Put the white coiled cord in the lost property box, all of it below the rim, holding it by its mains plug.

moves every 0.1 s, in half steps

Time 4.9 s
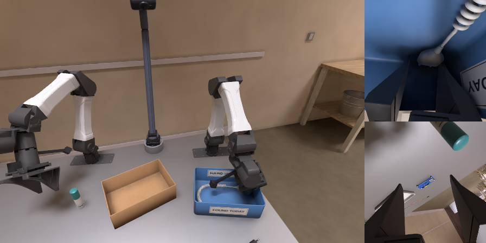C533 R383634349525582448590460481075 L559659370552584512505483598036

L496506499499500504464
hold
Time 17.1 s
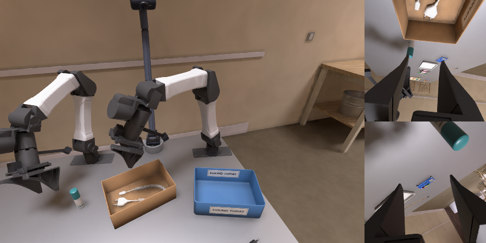C533 R383634349525582448590460481075 L452616363452586481536499407050

hold
hold
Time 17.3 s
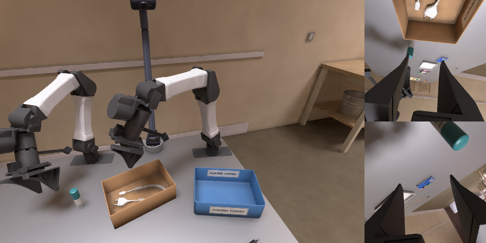C533 R383634349525582448590460481075 L452616363452586481536499407050

hold
hold
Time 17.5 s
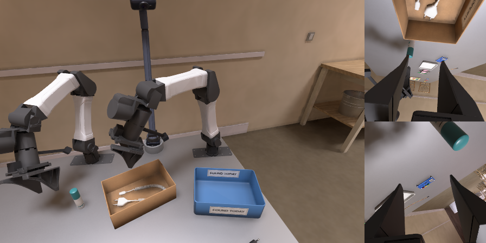C533 R383634349525582448590460481075 L452616363452586481536499407050

hold
hold
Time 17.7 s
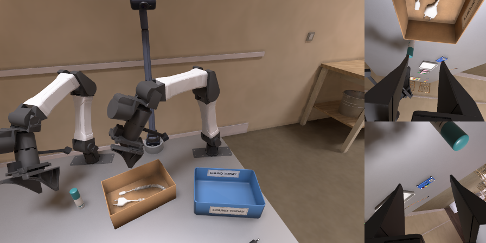C533 R383634349525582448590460481075 L452616363452586481536499407050

done
